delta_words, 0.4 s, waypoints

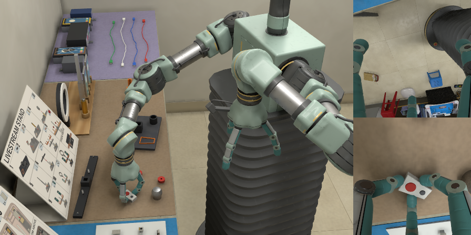R -178 1143 1144, 0 100 0, 78 0 -62, 29, tips 0 -23 145, 20 11 145, -19 11 145. L 165 771 934, 0 100 0, -35 0 94, 142, tips 0 82 147, 71 -41 147, -71 -41 147. Base. Camera 1959, -1 59 81, 100 1 0

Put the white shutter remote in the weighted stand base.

R right 3 up 34 away 14 ccw 3 close 15t500509497i487494494m513494494 L right 0 B500500500
